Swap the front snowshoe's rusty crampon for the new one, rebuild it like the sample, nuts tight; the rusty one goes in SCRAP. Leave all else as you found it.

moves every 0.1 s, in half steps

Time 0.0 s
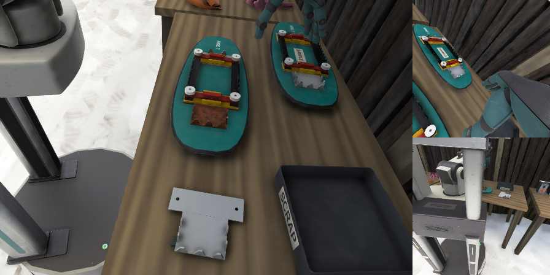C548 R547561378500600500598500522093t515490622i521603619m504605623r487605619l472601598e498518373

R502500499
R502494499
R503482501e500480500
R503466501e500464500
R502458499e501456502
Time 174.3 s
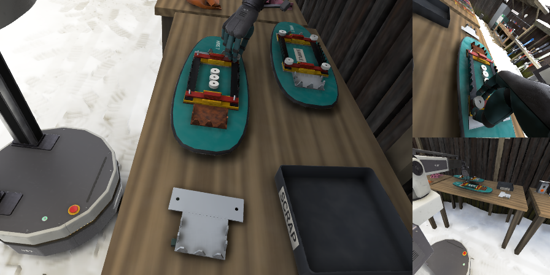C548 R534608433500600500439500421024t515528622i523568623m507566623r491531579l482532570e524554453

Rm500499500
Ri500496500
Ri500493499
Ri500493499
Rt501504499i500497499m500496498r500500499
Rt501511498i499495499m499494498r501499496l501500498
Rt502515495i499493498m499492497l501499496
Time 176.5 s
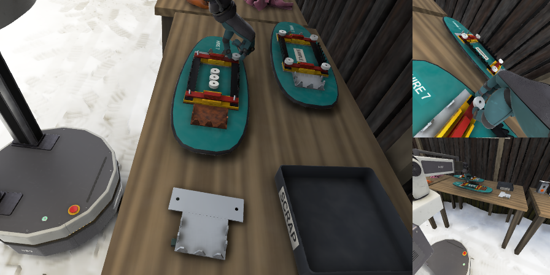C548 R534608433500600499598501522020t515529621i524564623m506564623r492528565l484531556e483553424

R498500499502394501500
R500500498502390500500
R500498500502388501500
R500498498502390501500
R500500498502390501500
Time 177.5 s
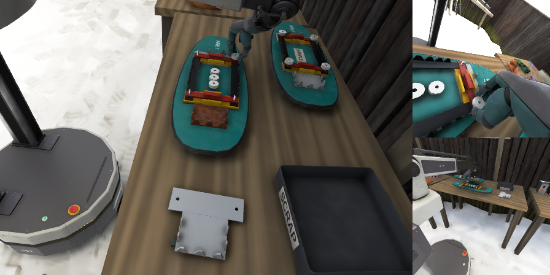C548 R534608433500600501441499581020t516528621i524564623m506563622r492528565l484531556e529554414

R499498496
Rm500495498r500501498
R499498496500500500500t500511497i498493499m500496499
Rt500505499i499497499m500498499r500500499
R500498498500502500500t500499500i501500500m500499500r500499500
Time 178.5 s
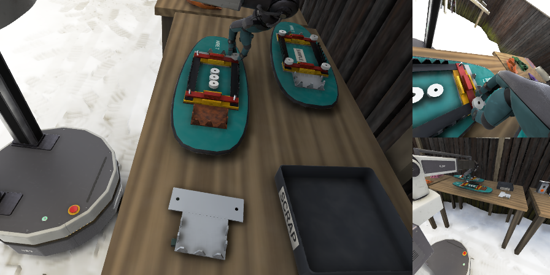C548 R534607433499600500448500585024t516526622i524565623m506566623r492528565l484531556e526553412

R498498499500594500500
R500500500500608500500t500499500i500503500m500503500r499501505l500499504
R500500500500610498500m500502500r499501506l499500508
R500500500500612498500i499502500r500501506l499500506
R500500500500612498500r500502506l499502509
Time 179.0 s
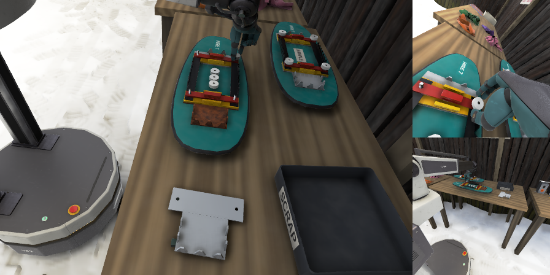C548 R534606433499600500547501588032t515524622i524570623m506571623r492529571l483530562e500552409

R500500500500612498500r500502505
R500500500500612498500r499502505l500501505
R500500500498608499500
R502500501498604499500l500501502
R502498501498604499500l500501502
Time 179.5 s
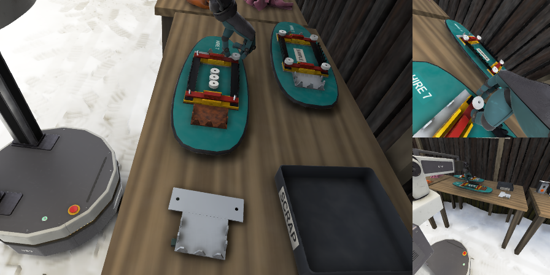C548 R533606433498600501599502515032t515524622i523571623m506571623r491531578l482532569e482552427

R502498501498604499500
R504498499498606499500
R503500497496610499500
R503500497496612501500
R502498500496612501500
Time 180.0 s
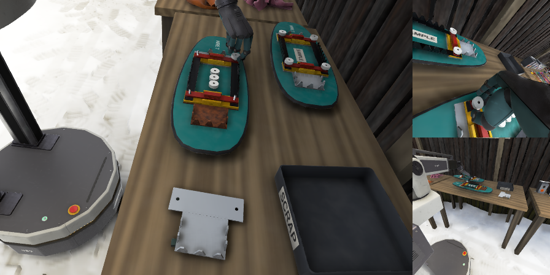C548 R534606433500600502556502417032t515524622i523571623m506571623r491531578l482532570e491552449

R502498500496612501500
R501502498499614502500
R501504498499612502500
R502506500499612502500
R502504500499586504500
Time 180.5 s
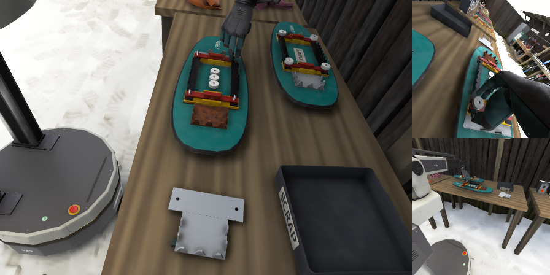C548 R534607433501600500465501406032t515524622i523571623m506571623r491531578l482532570e518553455

R501502498501542504500
hold
hold
hold
Rt500503500i500493500m500496500
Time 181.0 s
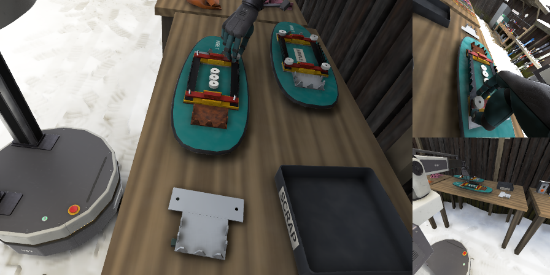C548 R534608433500600500439500421032t515524622i523571623m506571623r491531578l482532570e524553453

Rt500504500i500492499m500495500
Rt500504500i500492499m500495500
Rt500504500i500497500m500495500
Rt500503500i500499500m500499500
Rt499500500i500498500m500499500
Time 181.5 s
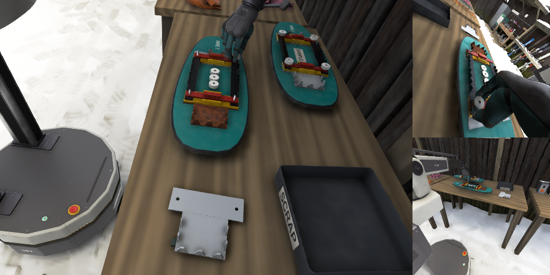C548 R534608433500600500439500421023t515528622i524566623m506566624r491531578l482532570e524553453

Rt500505498i499495499m500496498r500500498l501500500
Rt501510497i499492498m500493497r501499496l501499496
Rt501513496i499491498m500491497
Rr500499496l502499496
R501500498500486500500i498491498r500499496l502500496
R501500498500462500500r500499496l501500496
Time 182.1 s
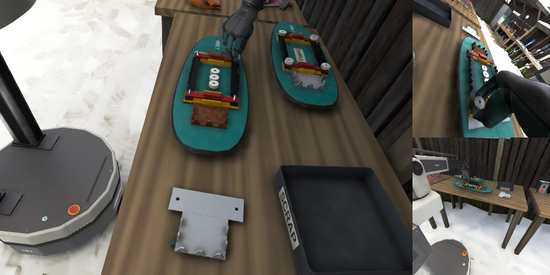C548 R534608433500600500443500418020t515530621i524564623m507565623r492530574l484531564e523554453

R501500498500434500500r500499496l501499496
R501500498500410500500r500499496l500499496
R500500500500394498500i499492498r500499496
R500500500500390498500t502513496r500499496l500500498
R500500500500390500500r500499496l500501498
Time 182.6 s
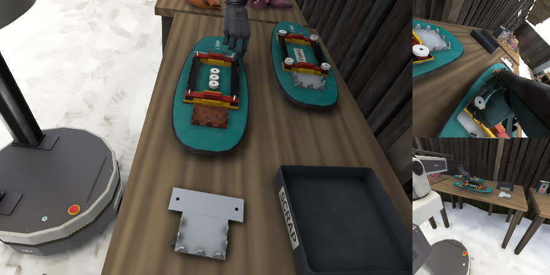C548 R534608433499600500524500403020t515529621i524564623m506565623r492528568l483530559e500553454

R500500500502390500500
R500500500501390498500
R498500500501390498500r500501497
R498500500502392500500
R500500500504396499500
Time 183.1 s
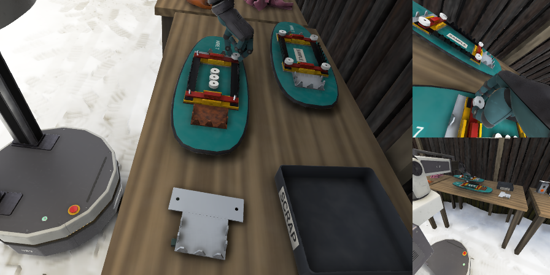C548 R534607433499600499596501472020t516530621i524564623m506565623r492528565l483531557e482553436

R500500500504398499500
R498500500504398499500
R498500499502396501500
R500500498502392501500
R500500498502388501500
